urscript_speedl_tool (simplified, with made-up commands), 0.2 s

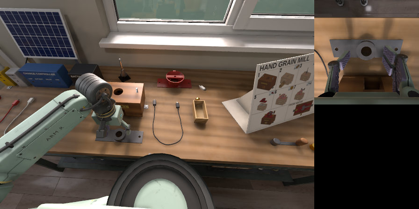R -166 491 241, 0 100 0, -100 0 6, 80. Base. Camera 1341, 0 79 61, 100 0 0

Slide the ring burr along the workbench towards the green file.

speedl(in_tool([-0.002, 0.002, 0.087, 0.00, 0.00, 0.00]), a=5)
rq_move(85)
set_base([0.000, 0.000, 0.00])
